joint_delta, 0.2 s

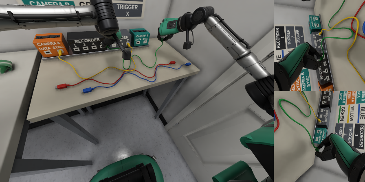R joints 81 65 -48 90 78 -53 -58, 701 -368 913, 62 -34 -71, 47 88 -1, 0, tips 15 36 124, 16 58 126, 7 45 63, -10 42 56, -22 42 51. L joints 119 13 -95 88 47 -71 18, 662 -45 916, 54 47 -70, -64 77 2, 0, tips 15 -36 124, 16 -57 126, 6 -44 63, -10 -42 57, -22 -42 51. Torso joints 116. Base. Camera 213 -29 1136, 56 -26 -79, -31 -95 10

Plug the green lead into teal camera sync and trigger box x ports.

R503469499447606496347499t502513496i502486495m500500500r500501499l500500500 L478497505466513598417499t502487496i503515494m500499500r500500499l500500500 B500500500
